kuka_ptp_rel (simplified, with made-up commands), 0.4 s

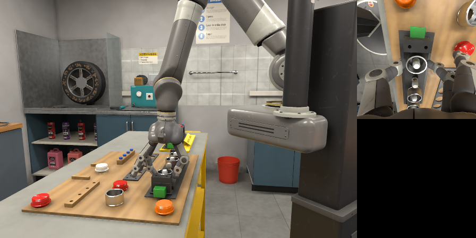R joints -40 30 12 135 -29 17 22, 301 298 70, 3 4 -100, 67 74 5, 47, tips 0 -37 176, 30 97 176, 0 34 178, -30 96 176. Torso joints 859. Base. Camera -387 689 369, 83 -54 -15, -55 -84 -1

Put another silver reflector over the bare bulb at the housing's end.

PTP_REL {A1 -0.17, A2 0.28, A3 -0.20, A4 -0.09, A5 -0.06, A6 -0.23, A7 0.16}
GRIP(55.8)
SET_thumb({thumb_x 0.0, thumb_y -16.1, thumb_z 2.5})
SET_middle({middle_x 0.0, middle_y 23.1, middle_z 5.3})
